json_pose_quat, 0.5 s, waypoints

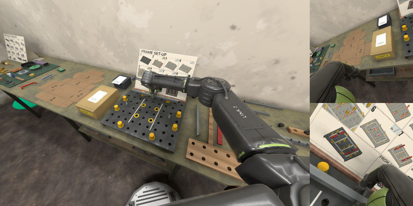R 650 -102 912, 1 0 -100, 84 -54 1, 10, tips 15 35 124, 24 59 126, 6 61 125, -10 43 56, -22 42 51. L 303 432 1178, 0 0 -100, -100 0 0, 96, tips 15 12 123, 21 -106 124, 4 -106 125, -13 -107 122, -28 -104 102. Base. Head -10 45. Camera 103 -12 1387, 70 -13 -71, -18 -98 0
{"right": {"position": [0.650, -0.102, 0.912], "rotation": [0.003, 0.878, 0.480, 0.004], "gripper": 0.010, "thumb": [0.015, 0.035, 0.124], "index": [0.024, 0.059, 0.126], "middle": [0.006, 0.061, 0.125], "ring": [-0.010, 0.043, 0.056], "little": [-0.022, 0.042, 0.051]}, "left": {"position": [0.303, 0.432, 1.178], "rotation": [0.000, 0.707, -0.707, 0.000], "gripper": 0.096, "thumb": [0.015, 0.012, 0.123], "index": [0.021, -0.106, 0.124], "middle": [0.004, -0.106, 0.125], "ring": [-0.013, -0.107, 0.122], "little": [-0.028, -0.104, 0.102]}, "base": [0.000, 0.000, 0.000], "head": [-0.176, 0.784]}

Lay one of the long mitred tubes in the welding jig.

{"right": {"position": [0.653, -0.104, 0.881], "rotation": [0.020, 0.887, 0.461, 0.006], "gripper": 0.000, "thumb": [0.018, 0.052, 0.118], "index": [0.022, 0.048, 0.122], "middle": [0.006, 0.055, 0.122]}, "left": {"position": [0.303, 0.431, 1.178]}, "head": [-0.175, 0.784]}
